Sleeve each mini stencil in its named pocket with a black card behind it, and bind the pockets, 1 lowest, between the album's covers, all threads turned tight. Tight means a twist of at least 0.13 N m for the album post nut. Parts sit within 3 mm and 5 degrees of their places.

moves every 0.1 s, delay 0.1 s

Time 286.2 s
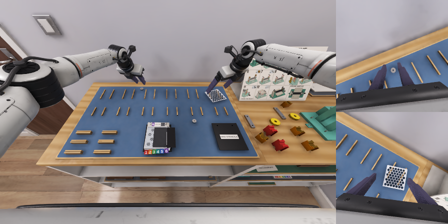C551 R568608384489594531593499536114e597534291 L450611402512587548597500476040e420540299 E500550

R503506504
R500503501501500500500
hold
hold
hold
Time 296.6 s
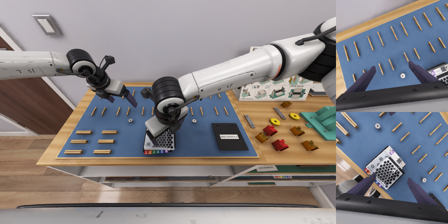C551 R495607307499598520578488562114e568521300 L439604349509594533597500476119e381520276 E500550

R505497499496483497500
R505497500497483497500
R504497499497483498500
R504497499496483498500
R505497500496483498500
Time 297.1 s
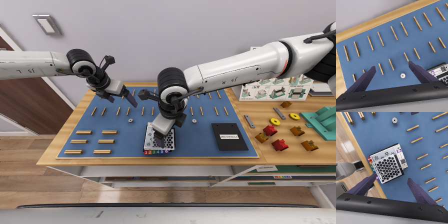C551 R498605306499599512550490586114e571521299 L439604349509594533597500476119e381520276 E500550

R505497500496483498500
R505498499496482498500
R504498499496482499500
R504497500496483500500
R504499500497486500500
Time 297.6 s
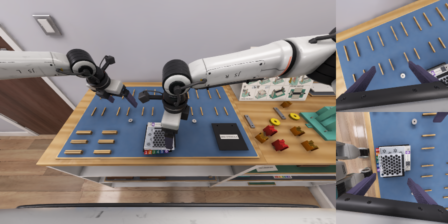C551 R500604306500600504518496598114e574522299 L439604349509594533597500476119e381520276 E500550

R504504499498489499500
R502507500499492499500
R501507500
R500505500
R500503500
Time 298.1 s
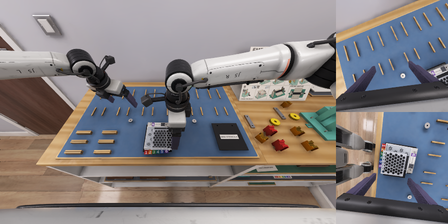C551 R502606306500600501499499600114e575524299 L439604349509594533597500476119e381520276 E500550

hold
hold
hold
hold
R500505500499500500500
R500510500
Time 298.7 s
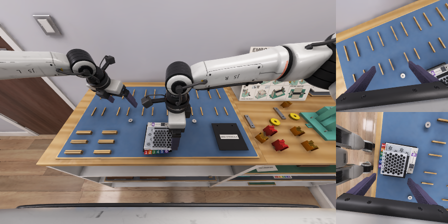C551 R502607306500600501499499600114e575525299 L439604349509594533597500476119e381520276 E500550

R500516500
R499519500500499500500
R499519500
R500515500
R500509500
